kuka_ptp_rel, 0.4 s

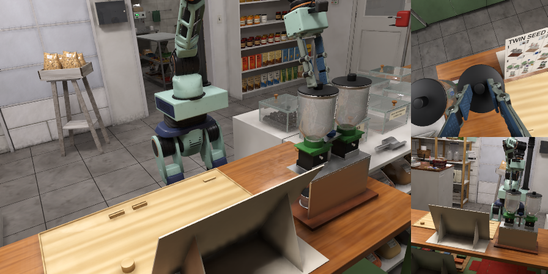R joints 16 34 40 67 -29 67 23, 679 64 421, 34 -1 -94, -2 -100 0, 35. Torso joints 438. Base. Camera 1256 -618 647, -80 45 -41, 52 85 -8

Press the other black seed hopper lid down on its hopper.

PTP_REL {A1 -0.28, A2 1.16, A3 -0.72, A4 1.13, A5 -0.53, A6 -2.02, A7 0.46}
